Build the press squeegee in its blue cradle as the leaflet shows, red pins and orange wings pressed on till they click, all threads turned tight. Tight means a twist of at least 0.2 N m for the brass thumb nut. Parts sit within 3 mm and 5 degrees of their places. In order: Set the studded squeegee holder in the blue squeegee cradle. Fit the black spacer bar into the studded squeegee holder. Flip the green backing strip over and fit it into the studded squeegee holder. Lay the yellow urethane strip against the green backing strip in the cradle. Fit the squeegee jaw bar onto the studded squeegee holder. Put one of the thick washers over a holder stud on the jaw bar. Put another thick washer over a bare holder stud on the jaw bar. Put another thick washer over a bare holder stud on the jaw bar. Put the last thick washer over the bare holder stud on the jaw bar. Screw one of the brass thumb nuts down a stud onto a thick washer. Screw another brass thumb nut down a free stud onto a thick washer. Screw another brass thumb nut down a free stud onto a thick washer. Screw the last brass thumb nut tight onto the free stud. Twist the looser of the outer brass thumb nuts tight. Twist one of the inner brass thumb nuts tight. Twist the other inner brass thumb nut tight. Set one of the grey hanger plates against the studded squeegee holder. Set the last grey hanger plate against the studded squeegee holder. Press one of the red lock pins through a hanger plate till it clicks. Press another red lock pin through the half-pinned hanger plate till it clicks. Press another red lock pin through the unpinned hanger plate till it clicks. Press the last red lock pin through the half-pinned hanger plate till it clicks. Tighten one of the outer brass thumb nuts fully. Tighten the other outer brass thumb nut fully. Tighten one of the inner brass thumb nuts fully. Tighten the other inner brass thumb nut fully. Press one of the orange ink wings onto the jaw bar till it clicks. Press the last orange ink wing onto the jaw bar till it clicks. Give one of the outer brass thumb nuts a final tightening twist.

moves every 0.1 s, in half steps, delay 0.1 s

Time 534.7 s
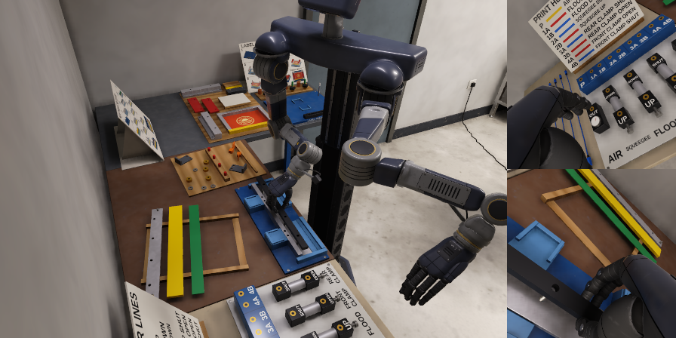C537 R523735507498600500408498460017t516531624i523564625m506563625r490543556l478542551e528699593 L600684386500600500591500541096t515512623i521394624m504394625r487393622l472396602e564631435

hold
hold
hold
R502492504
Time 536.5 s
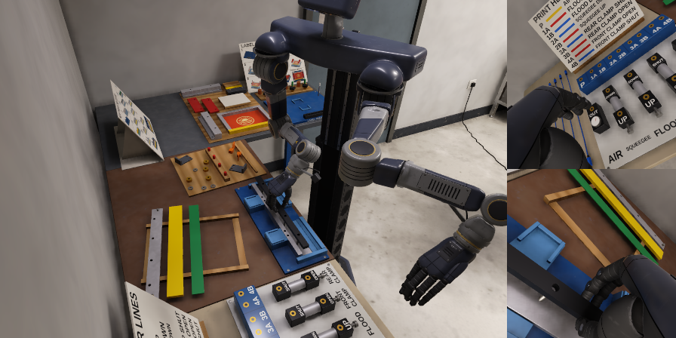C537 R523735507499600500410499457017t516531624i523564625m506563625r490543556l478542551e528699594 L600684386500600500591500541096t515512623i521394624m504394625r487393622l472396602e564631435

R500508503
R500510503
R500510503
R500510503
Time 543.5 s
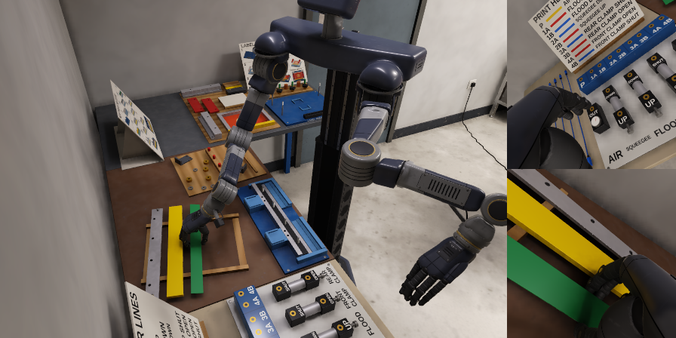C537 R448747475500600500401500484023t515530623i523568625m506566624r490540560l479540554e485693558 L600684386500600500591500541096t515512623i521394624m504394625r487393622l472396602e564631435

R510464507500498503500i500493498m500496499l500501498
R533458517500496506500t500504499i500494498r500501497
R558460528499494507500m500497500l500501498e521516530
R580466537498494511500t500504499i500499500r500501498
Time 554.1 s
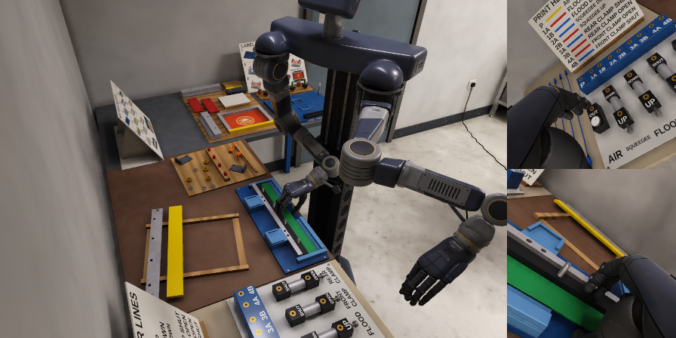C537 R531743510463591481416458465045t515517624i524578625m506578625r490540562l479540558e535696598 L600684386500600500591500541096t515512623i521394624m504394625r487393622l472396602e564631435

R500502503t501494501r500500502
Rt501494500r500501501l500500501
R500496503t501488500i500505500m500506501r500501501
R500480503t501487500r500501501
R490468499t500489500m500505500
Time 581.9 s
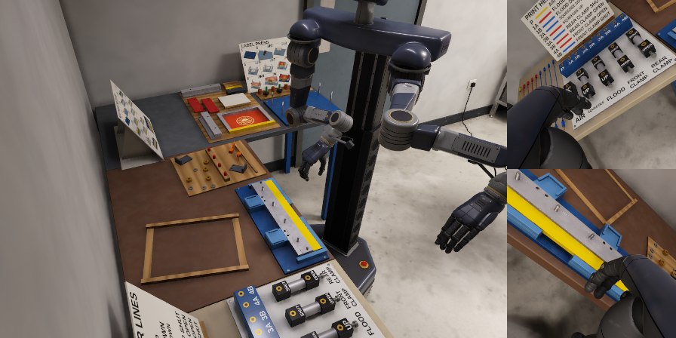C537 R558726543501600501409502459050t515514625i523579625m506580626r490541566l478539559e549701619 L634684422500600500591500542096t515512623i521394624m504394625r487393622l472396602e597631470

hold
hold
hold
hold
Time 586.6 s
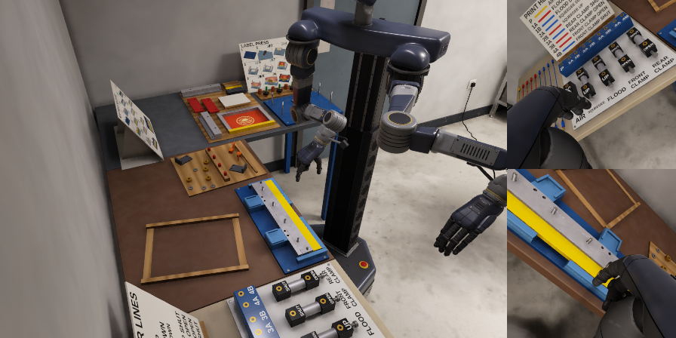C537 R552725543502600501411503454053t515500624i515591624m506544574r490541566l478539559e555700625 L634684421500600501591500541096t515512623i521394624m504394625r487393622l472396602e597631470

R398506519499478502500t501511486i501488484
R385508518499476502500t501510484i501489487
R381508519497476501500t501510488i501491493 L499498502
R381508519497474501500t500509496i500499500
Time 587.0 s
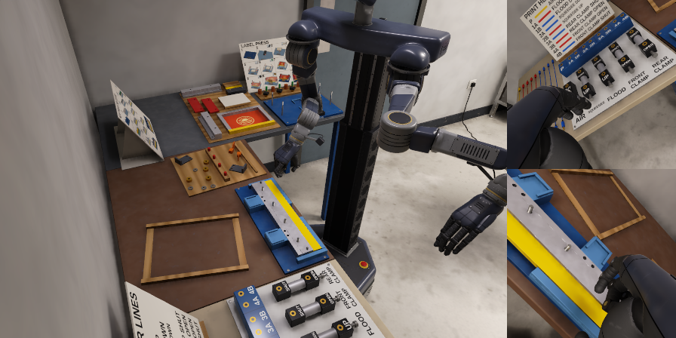C537 R529727546502600502420503440030t516514610i516576608m506544574r490541566l478539559e566695636 L634684421500600500591500541096t515512623i521394624m504394625r487393622l472396602e597631470

R383510520499474504500t500510497i501494498m500500499r500500499l501500499
R383512520499476504500t500503499i500497500m501500500r500499500l501500500
R382512522497476501500t500501499i500496500m501500500
R383512520497474501500t501500500i500499501m500500501
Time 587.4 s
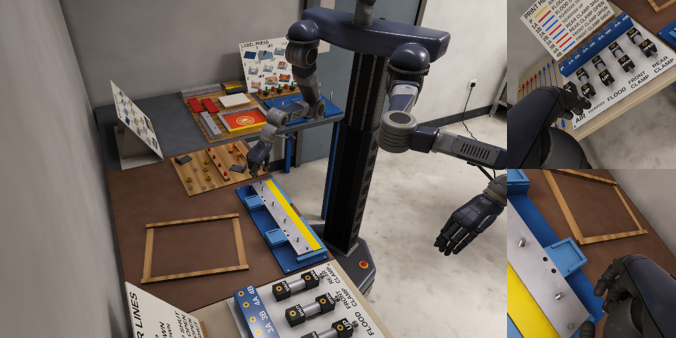C537 R506729549501600501431501428019t516523606i517571607m506544574r490540566l479539559e567697630 L634684421500600500591500541096t515512623i521394624m504394625r487393622l472396602e597631470

R383514520499474502500
R384516520499474502500t501507498i502492497m499500499r500501499l500500499
R387516519499474502500t500501500i500500499m500500499r500501500l500500501
R390516518499476502500i500501500
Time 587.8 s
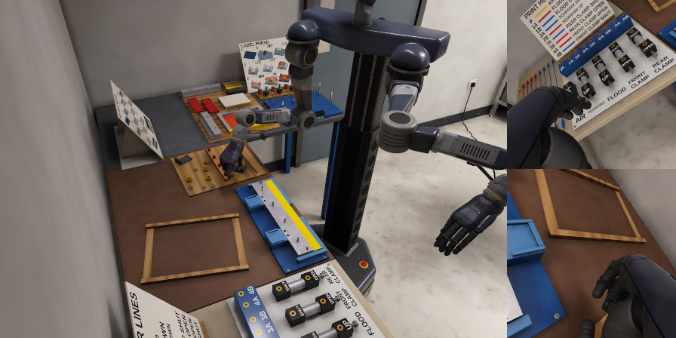C537 R480733553501600500446501416016t517524606i517568607m506544574r490540566l479539559e554701616 L634684421500600500591500541096t515512623i521394624m504394625r487393622l472396602e597631470

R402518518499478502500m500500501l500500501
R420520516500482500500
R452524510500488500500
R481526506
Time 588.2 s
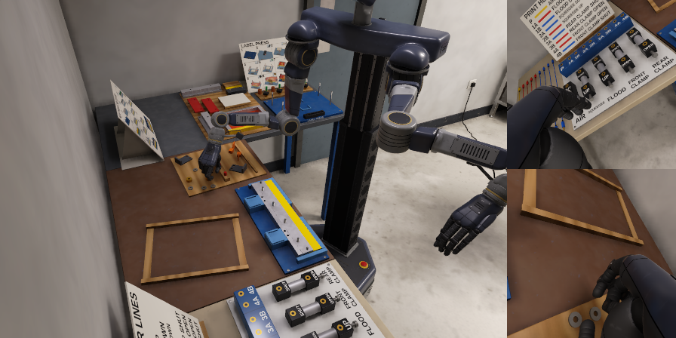C537 R457737557501600500462500408017t517524606i517569607m506544574r490541566l479539560e537701604 L634684421500600500591500541096t515512623i521394624m504394625r487393622l472396602e597631470

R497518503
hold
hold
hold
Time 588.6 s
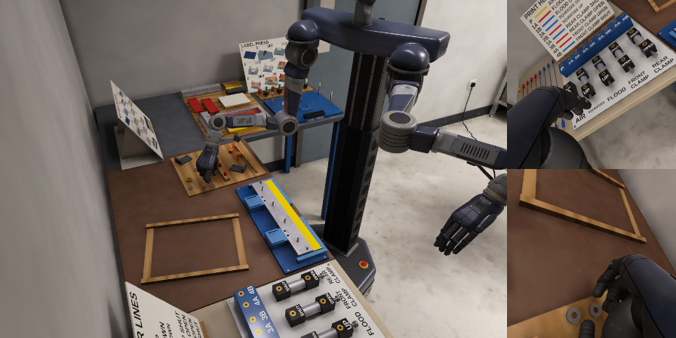C537 R455741557501600500463500407017t517524606i517569607m506544575r490541566l479539560e535700604 L634684422500600500591500542096t515512623i521394624m504394625r487393622l472396602e597631470

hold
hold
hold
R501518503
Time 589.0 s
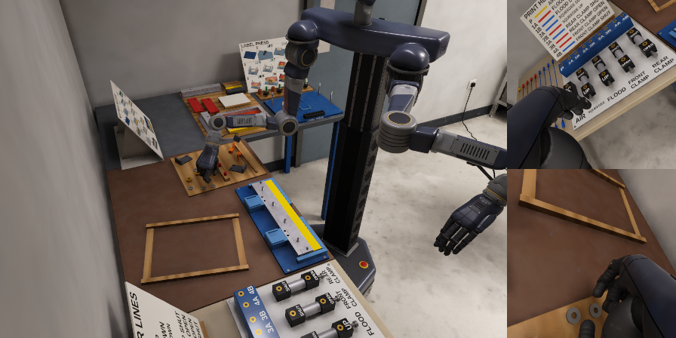C537 R455741557500600500463500407017t517524606i517569607m506544575r490541566l479539560e535700604 L634684421500600500591500541096t515512623i521394624m504394625r487393622l472396602e597631470

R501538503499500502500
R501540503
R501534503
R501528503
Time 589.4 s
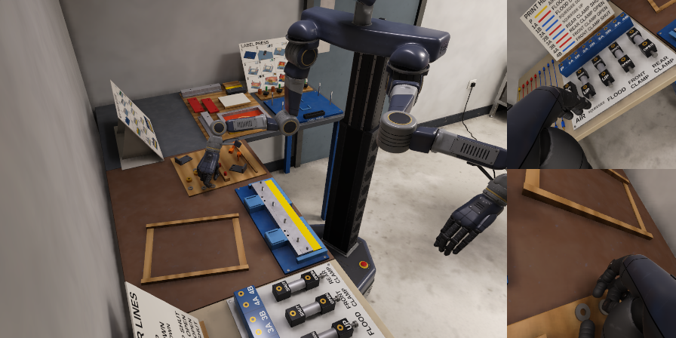C537 R456748557500600500463500407017t517524606i517569607m506544575r490541566l479539560e536701604 L634684421500600500591500541096t515512623i521394624m504394625r487393622l472396602e597631470

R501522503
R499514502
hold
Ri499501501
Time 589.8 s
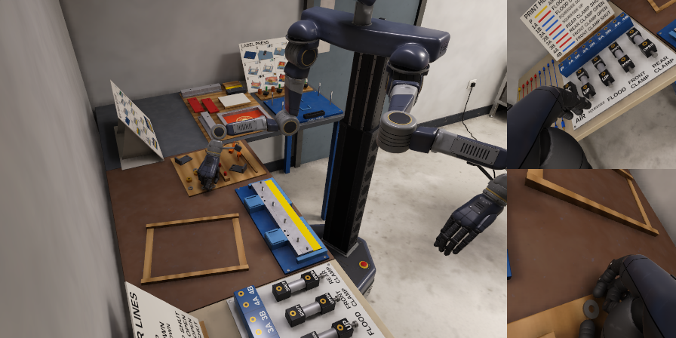C537 R455752557500600500463500407017t517524606i517569607m506544575r490541566l479539560e536701604 L634684421500600500591500541096t515512623i521394624m504394625r487393622l472396602e597631470

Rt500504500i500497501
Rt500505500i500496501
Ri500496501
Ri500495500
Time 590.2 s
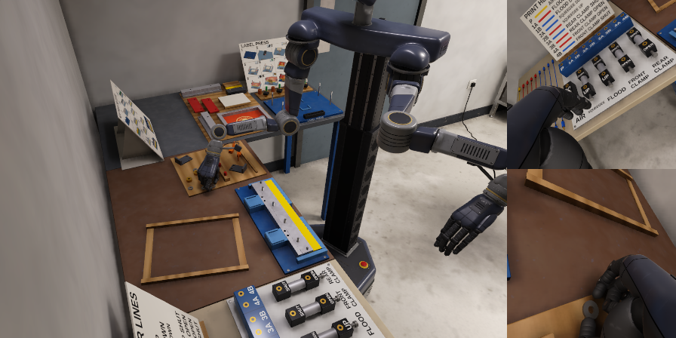C537 R455752556499600500463499407012t517528606i517567608m506544575r490541566l479539560e536701604 L634684421500600500591500542096t515512623i521394624m504394625r487393622l472396602e597631470

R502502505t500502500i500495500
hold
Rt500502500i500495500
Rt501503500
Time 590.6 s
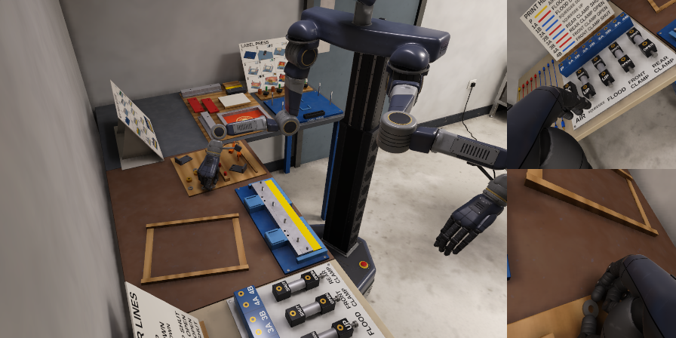C537 R455752557499600500463499407008t517530606i518563608m506544574r490541566l479539560e536701604 L634684421500600500591500541096t515512623i521394624m504394625r487393622l472396602e597631470

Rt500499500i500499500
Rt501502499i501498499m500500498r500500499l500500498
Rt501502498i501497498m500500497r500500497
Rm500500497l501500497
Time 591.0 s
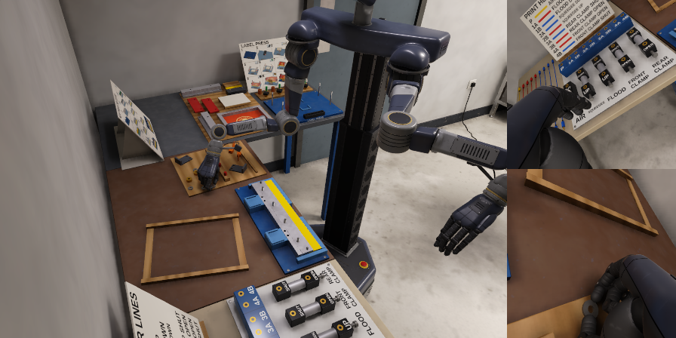C537 R455752557499600500463500407008t517530606i518562607m506544573r490541566l479539559e536701604 L634684421500600500591500541096t515512623i521394624m504394625r487393622l472396602e597631470

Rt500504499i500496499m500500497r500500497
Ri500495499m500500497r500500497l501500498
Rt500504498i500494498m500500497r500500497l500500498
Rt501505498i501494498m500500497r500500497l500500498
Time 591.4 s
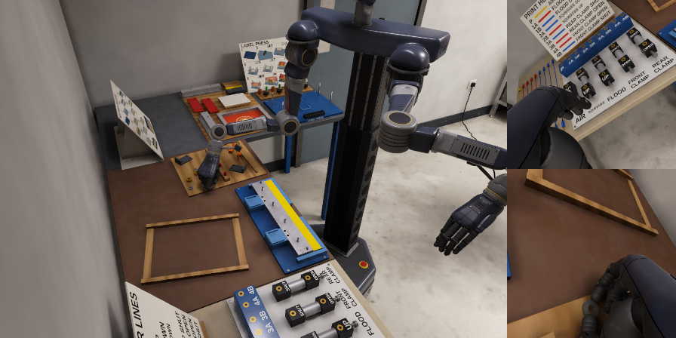C537 R455752557499600500463500407007t517531607i518562608m506544569r490540562l479539556e536701604 L634684421500600500591500541096t515512623i521394624m504394625r487393622l472396602e597631470

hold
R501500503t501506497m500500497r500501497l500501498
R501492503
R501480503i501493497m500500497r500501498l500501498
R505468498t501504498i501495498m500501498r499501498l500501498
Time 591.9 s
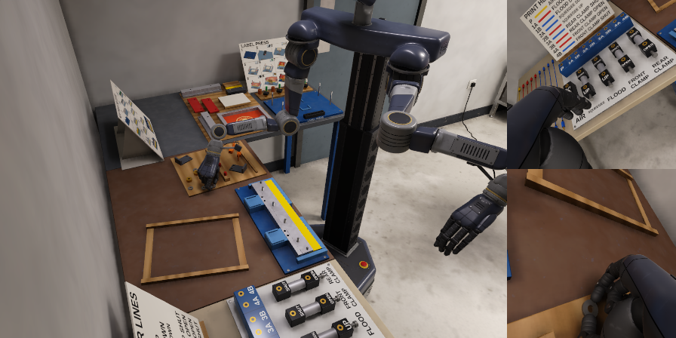C537 R456751557500600500463500407007t517531606i518562608m506544566r490541558l479540553e536701604 L634684421500600500591500541096t515512623i521394624m504394625r487393622l472396602e597631470

R512460490t500502499i501496499
R526454473r500501500
R543450458m500500501l500500501
R559452441
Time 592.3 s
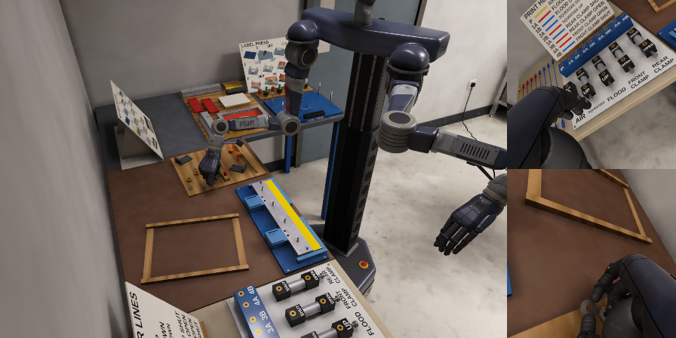C537 R459743554499600500463500407007t518531607i518562608m506545564r490542557l478541552e537701605 L634684421500600500591500541096t515512623i521394624m504394625r487393622l472396602e597631470

R570456429
R576462423t500503498i500496498
R579468422t500504498i501495497l501500499
R579472420m500500499r499500499
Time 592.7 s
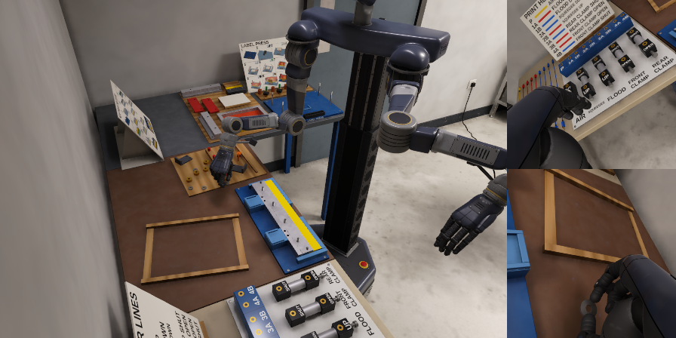C537 R473733538499600500463500407007t518531607i518562608m506544565r490542557l478541553e542702606 L634684421500600500591500541096t515512623i521394624m504394625r487393622l472396602e597631470

R579476420t500505497i501494497r499501499
R579478420t500506497m500501498
R581482421r500501499l500501499
R582484419
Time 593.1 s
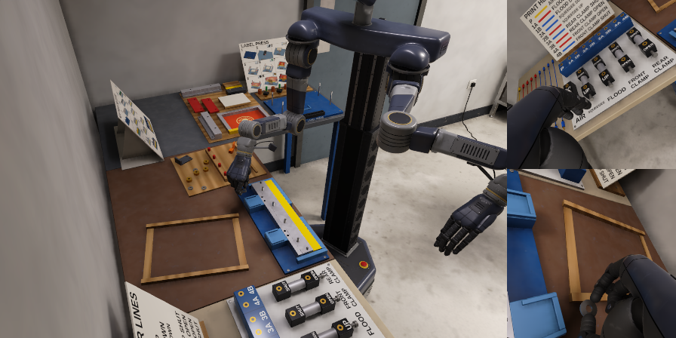C537 R491728520499600500463500407007t518531607i518562608m506545564r490543557l479541552e542701605 L634684421500600500591500541096t515512623i521394624m504394625r487393622l472396602e597631470

R582488419499500497500
R580492418
R579494420
R581498421
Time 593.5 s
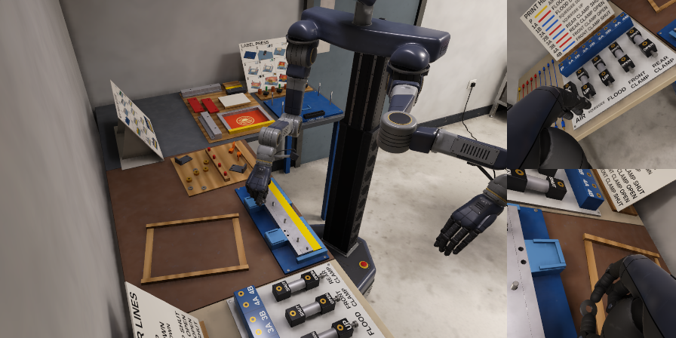C537 R507726504500600500463500407007t518531607i518562608m506545563r490543556l478542551e539700597 L634684421500600500591500541096t515512623i521394624m504394625r487393622l472396602e597631470

R581504421
R579510420
R576518423
R562532439
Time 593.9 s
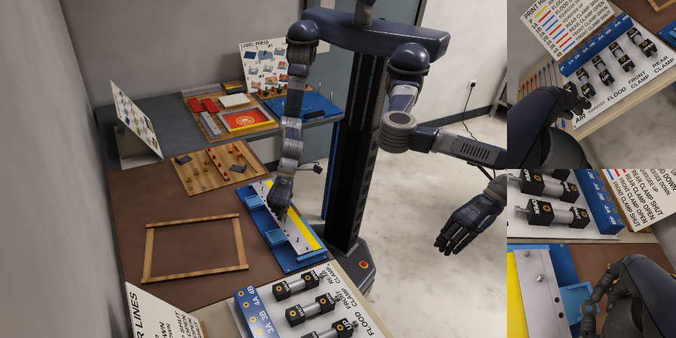C537 R527727483500600500463500407007t518531607i518562608m506545563r490543556l478542551e537696584 L634684421500600500591500541096t515512623i521394624m504394625r487393622l472396602e597631470

R545542457
R524544479
R506536496
R499520504
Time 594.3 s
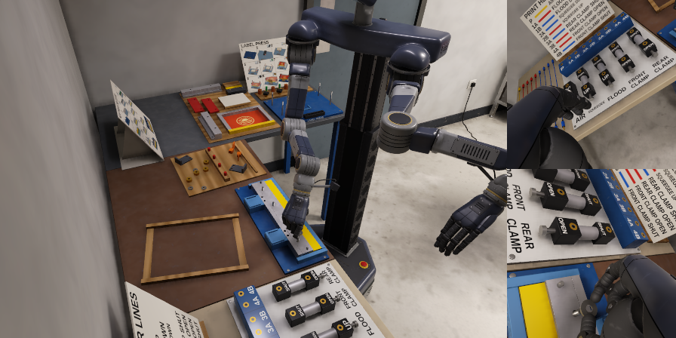C537 R538735472500600500463500407007t518531607i518562608m506545563r490543556l478542551e539692575 L634684421500600500591500541096t515512623i521394624m504394625r487393622l472396602e597631470

R498506506
hold
hold
hold
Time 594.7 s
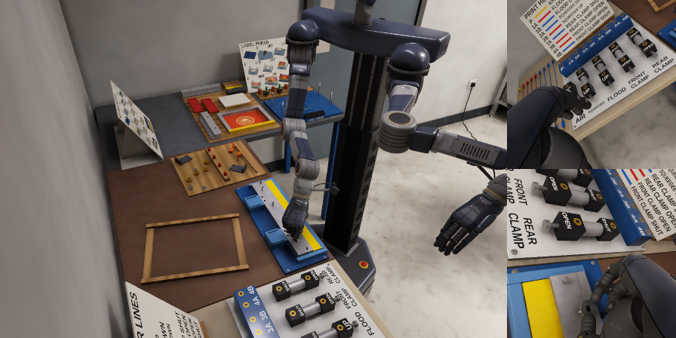C537 R538738473500600500463500407007t518531607i518562608m506545563r490543556l478542551e539693576 L634684421500600500591500541096t515512623i521394624m504394625r487393622l472396602e597631470

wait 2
R501496504
hold
R499498502
hold
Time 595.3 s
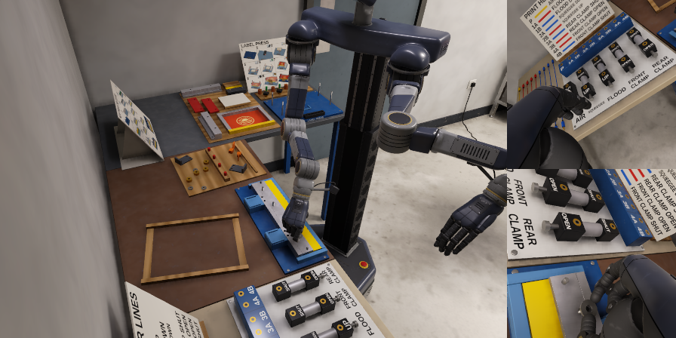C537 R538738473500600500463500407007t518531607i518562608m506545563r490543556l478542551e539693576 L634684421500600500591500541096t515512623i521394624m504394625r487393622l472396602e597631470

hold
R499500502497500497500
R496504501491500488500
R493506502490500486500
R495508502494500492500
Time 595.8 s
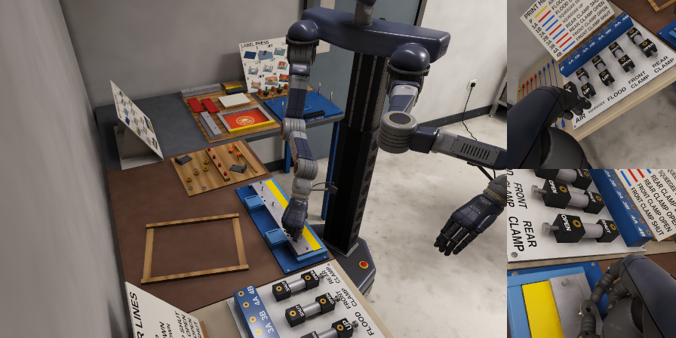C537 R537738472504600497463499407007t518531607i518562608m506545563r490543556l478542551e539693577 L634684421500600500591500541096t515512623i521394624m504394625r487393622l472396602e597631470

R499510504
R501510503
R501510503
R499508502
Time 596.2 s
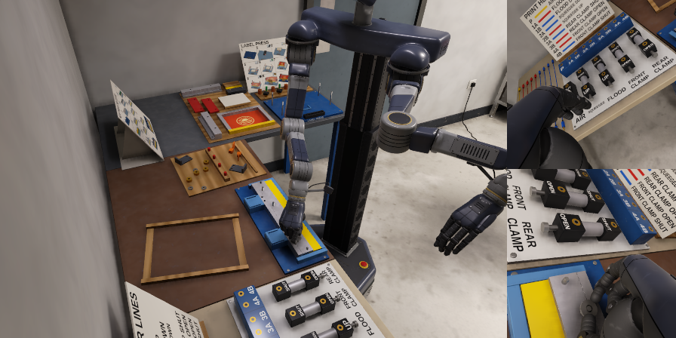C537 R537740472508600495462498407007t518531607i518562608m506545563r490543556l478542551e539694578 L634684421500600500591500541096t515512623i521394624m504394625r487393622l472396602e597631470

R499510504
R499508504
hold
hold
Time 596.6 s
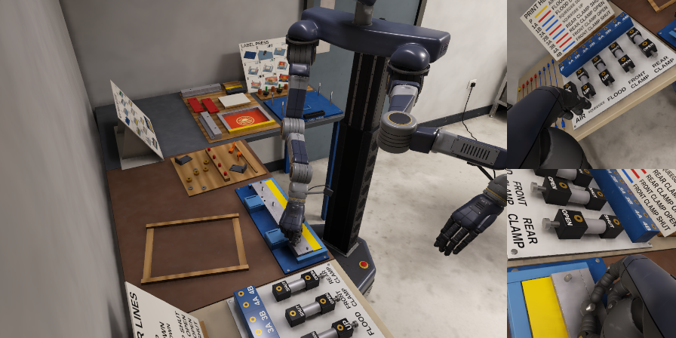C537 R537743472508600495463498407007t518531607i518562608m506545563r490543556l478542551e539694578 L634684421500600500591500541096t515512623i521394624m504394625r487393622l472396602e597631470

R501498503
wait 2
Rt499504498i501495497
Rt500502499i501498499
Rt500499500i500501500
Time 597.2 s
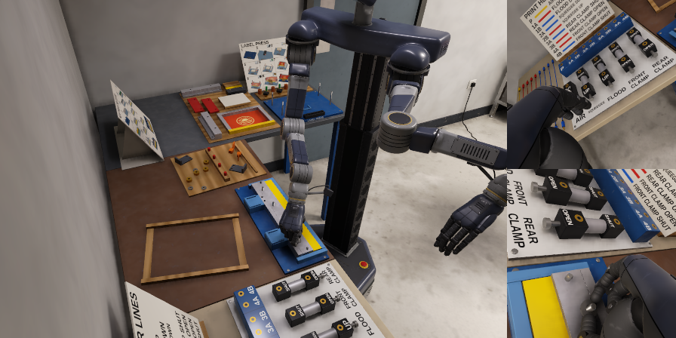C537 R537743472508600495463498407007t517531607i518562608m506545563r490543556l478542551e539694578 L634684421500600500591500541096t515512623i521394624m504394625r487393622l472396602e597631470

Rt500498500i499502500
Rt500496501i499504500
Rt500494500i499508500m500499504r500499502l500499501
Ri499506500m500499506r500498506l501498505
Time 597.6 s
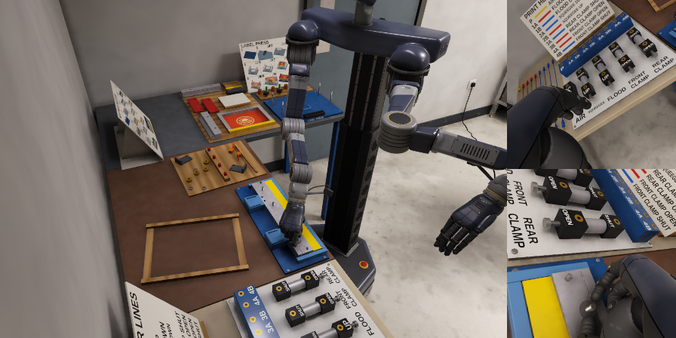C537 R537743472508600495463498407012t517528607i517565608m506545563r490543556l478542551e539694578 L634684421500600500591500541096t515512623i521394624m504394625r487393622l472396602e597631470

Rr500499504l500498504
Rm500500506r500498506l501497504
Rm500500505r500499505l500499504
Rm500499505l501500504
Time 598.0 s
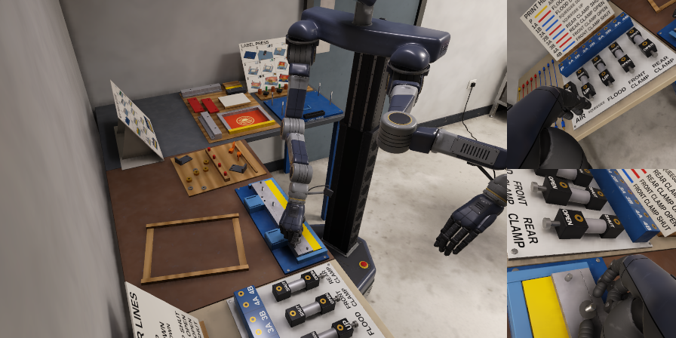C537 R537743472508600495463498407018t517524607i517570608m506544570r490541562l478539556e539694578 L634684421500600500591500541096t515512623i521394624m504394625r487393622l472396602e597631470

hold
Rr500500501
R499496502l500500501
R499482504
R495464507
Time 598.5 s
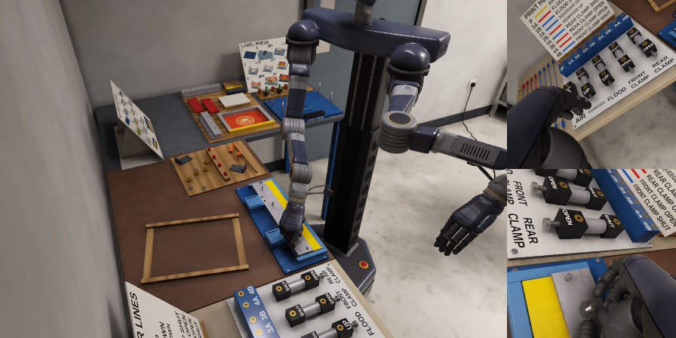C537 R537743472508600495463498407017t517524607i517570608m506543574r490541566l479539559e539694578 L634684421500600500591500541096t515512623i521394624m504394625r487393622l472396602e597631470

R479458522500504500500
R460458541500506500500
R438464561501510503500
R421470574501514503500
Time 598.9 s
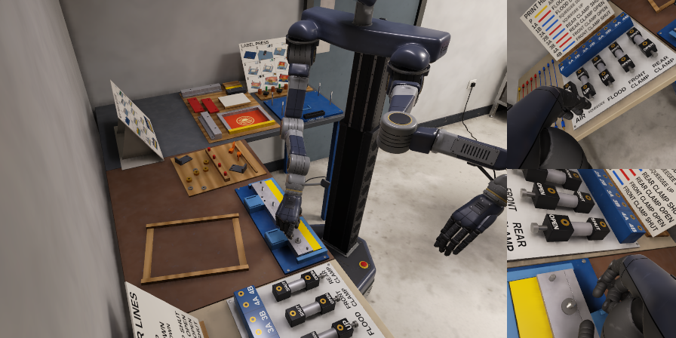C537 R532735476508600494460498408017t517524607i517570608m506543574r490540566l479539560e538695582 L634684421500600501591500541096t515512623i521394624m504394625r487393622l472396602e597631470

R414478582502514501500
R411484583504514501500
R411490583503514503500
R413494584503514503500
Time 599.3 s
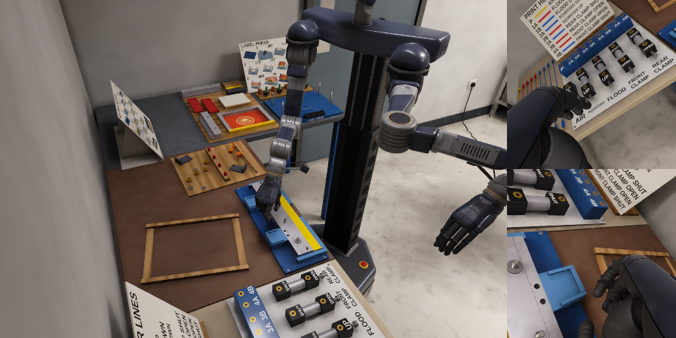C537 R514730493506600495451498413017t517524607i517570608m506543574r490540566l479539560e538699593 L634684421500600500591500541096t515512623i521394624m504394625r487393622l472396602e597631470

R412496585502516501500
R410498585502516501500
R410500585503514503500
R410502585503514503500
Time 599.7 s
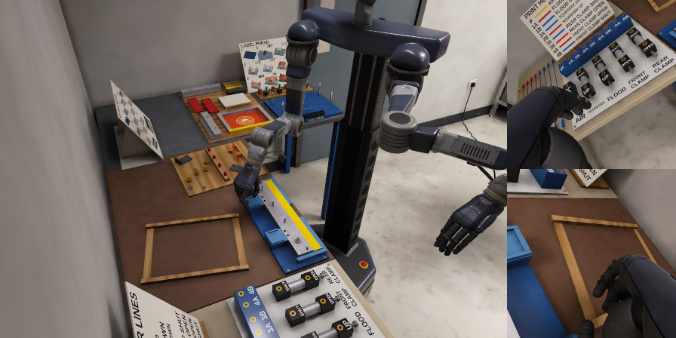C537 R494729511504600496441499419017t517524607i517570608m506543574r490540566l479539560e540701602 L634684421500600500591500542096t515512623i521394624m504394625r487393622l472396602e597631470

R411504583504516501500
R411508583502516501500
R411512583501514503500
R411514583503514503500
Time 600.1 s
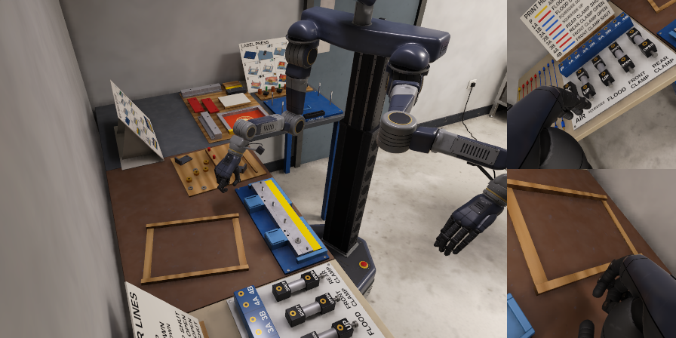C537 R474730529502600497432500426017t517524607i517570608m506543574r490540566l479539560e541701604 L634684421500600500591500541096t515512623i521394624m504394625r487393622l472396602e597631470

R414518582504516501500
R417524579502516501500
R426532569501512503500
R442538556501510503500
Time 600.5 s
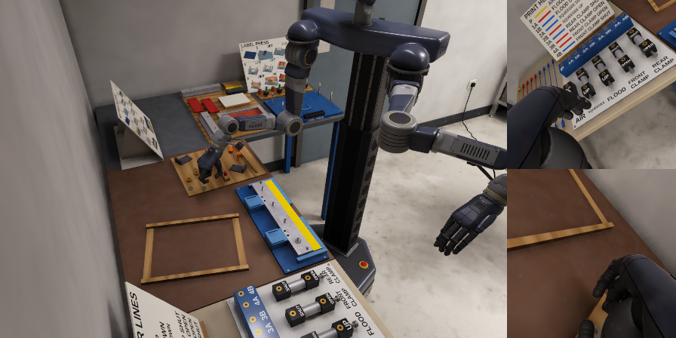C537 R455734547501600499424500435017t517524607i517570608m506543574r490540566l479539560e538701603 L634684421500600500591500541096t515512623i521394624m504394625r487393622l472396602e597631470

R467540533
R489538513
R499524504
hold
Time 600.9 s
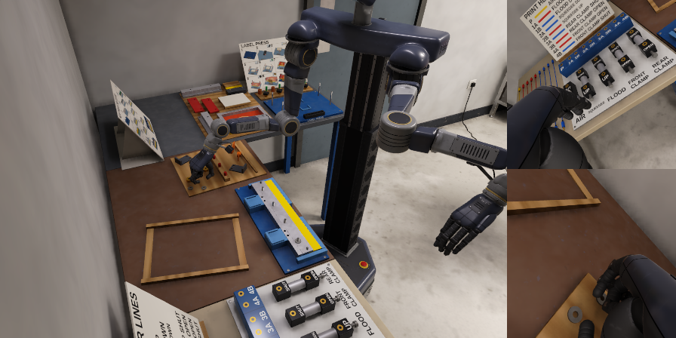C537 R446742554501600499422500438017t517524607i517570608m506543574r490540566l479539560e536701603 L634684421500600500591500541096t515512623i521394624m504394625r487393622l472396602e597631470

hold
hold
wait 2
R502500501
hold
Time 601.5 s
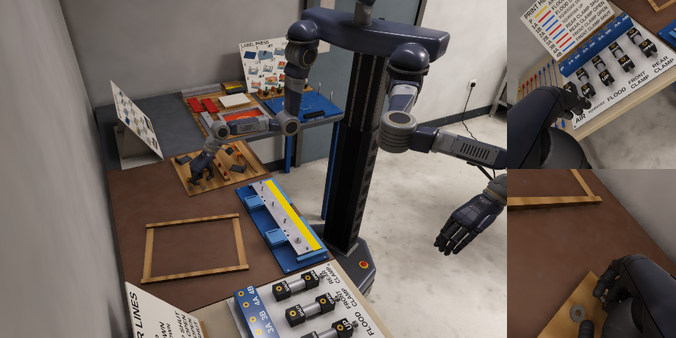C537 R446744554500600500422500438017t517524607i517570608m506543574r490540566l479539560e536701603 L634684421500600500591500541096t515512623i521394624m504394625r487393622l472396602e597631470

hold
hold
R501512503
R501524503502502501500
R501526503
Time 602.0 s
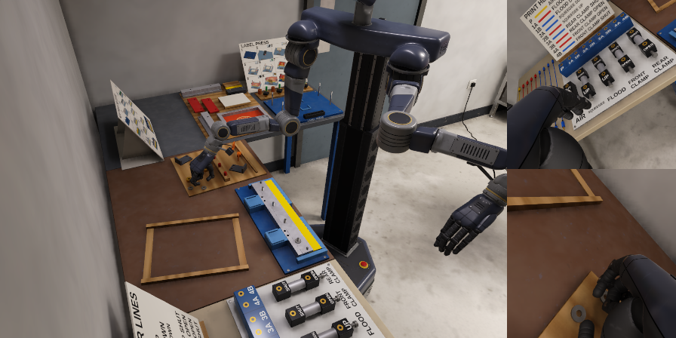C537 R446745554500600500422500438017t517524607i517570608m506543574r490540566l479539560e536701603 L634684421500600500591500541096t515512623i521394624m504394625r487393622l472396602e597631470

R499522502
R499520502
R499518502
R501510503
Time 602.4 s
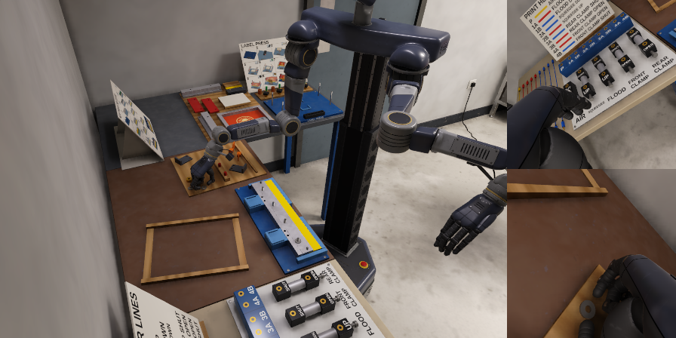C537 R446751554500600501421500439017t517524607i517570608m506543574r490540566l479539560e536701603 L634684421500600500591500541096t515512623i521394624m504394625r487393622l472396602e597631470

R501504503
hold
Rt500504500i500496500
Rt500505500i501495500
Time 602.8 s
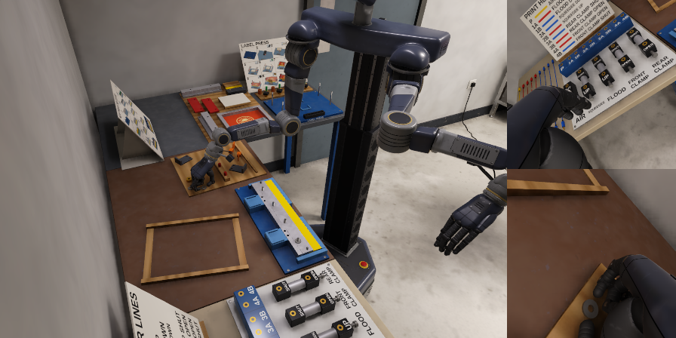C537 R446752554499600500421500439017t517524607i517569607m506543574r490540566l479539560e537701603 L634684421500600500591500541096t515512623i521394624m504394625r487393622l472396602e597631470

hold
Ri500495501
Rt500502500i500495501
Rt500502500i500495500
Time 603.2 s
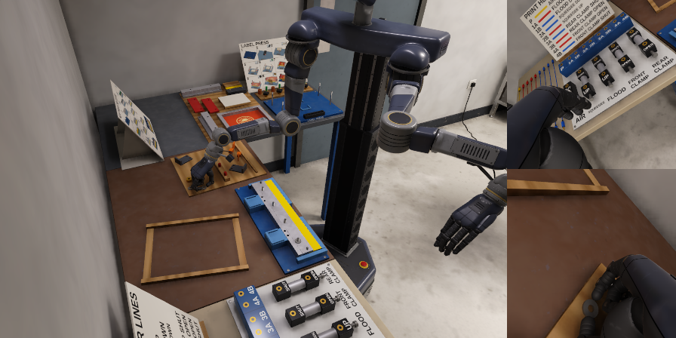C537 R446752554500600500421500439010t517529607i518564608m506543574r490540566l479539560e537701603 L634684421500600500591500541096t515512623i521394624m504394625r487393622l472396602e597631470

Rt500503500i501495500
Rt500503500i501495500
Rt500499499i500499499
Rt500502498i500497498m500500499r500500499l500500499
Rt500503498i500496498m500500497r500500497l500500497
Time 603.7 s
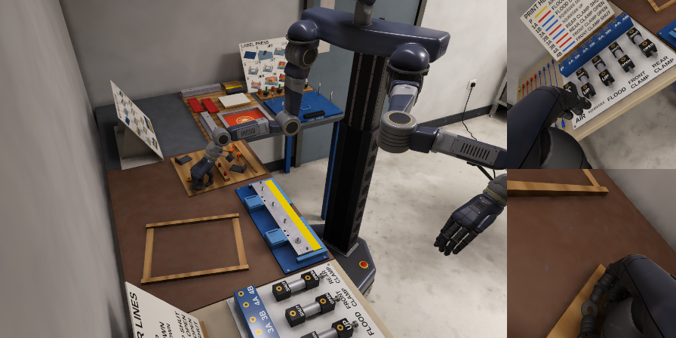C537 R446751554499600500421500439007t517530607i518561608m506543574r490540566l479539560e536701603 L634684421500600500591500541096t515512623i521394624m504394625r487393622l472396602e597631470

hold
Rt501504498i501495498m500500497r500500497
Ri501494498m500500497r500500497l501501498
Rt500505497i501493497m500500497l501501498
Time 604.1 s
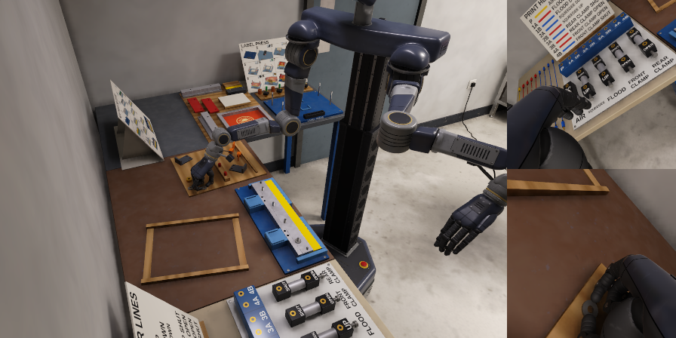C537 R446752554500600500421500439007t518531606i518562608m506543570r490540562l478539557e537701603 L634684421500600500591500541096t515512623i521394624m504394625r487393622l472396602e597631470

R501500503m500500497r500500497l501501498
R501492503
R501478503m500500497r500501497l500500498
R508462496500498500500
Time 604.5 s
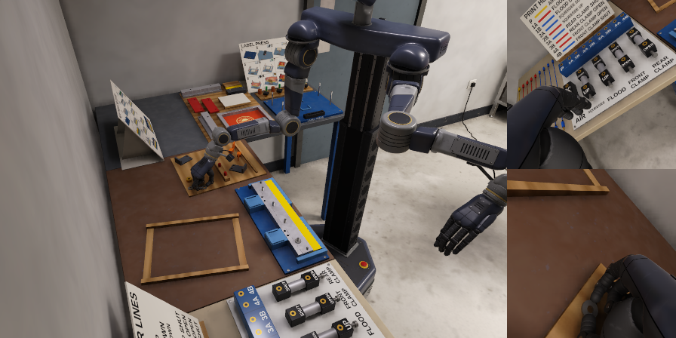C537 R446751554500600501421500439007t518531607i518562608m506543567r490540560l479540554e537701603 L634684421500600500591500541096t515512623i521394624m504394625r487393622l472396602e597631470

R517454489500496500500m500500497r500501498l500500498
R537448475500494500500
R557444459500490500500m500501498r500501498l500501498
R576446447500486500500
